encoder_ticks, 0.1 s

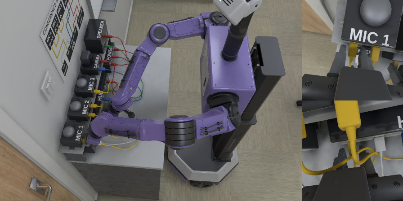R joints 96 -14 61 60 59 71 -115, 589 130 58, 51 -1 -86, -3 -100 0, 28. L joints 140 32 17 97 106 33 -152, 629 297 159, 50 -1 -87, -3 -100 0, 28. Torso joints 723. Base. Camera 309 730 1271, 4 -50 -86, -100 -6 -1
3145,1885,2746,2732,2719,2861,738,28,3641,2407,2243,3151,3254,2428,323,28,723,0,0,2048

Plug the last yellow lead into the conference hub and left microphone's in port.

3159,1892,2748,2759,2717,2869,751,28,3659,2410,2238,3167,3251,2432,327,28,723,0,0,2048
